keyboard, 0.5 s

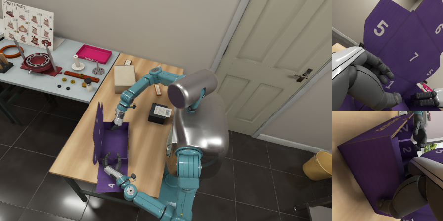R -180 1032 651, -55 83 -5, 9 0 -100, 9, tips 15 34 123, 20 57 123, 4 57 123. L -131 986 439, -7 6 100, 99 14 6, 30, tips 15 -24 125, 21 -69 125, 4 -69 125. Base. Camera 1070, 13 77 62, 99 -16 0

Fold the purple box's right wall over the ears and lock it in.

R> a1 f5 w4 k1 q1 j2 x9 thumb 0 1 0 index 0 -1 -1 middle -1 -1 -1 L> z3
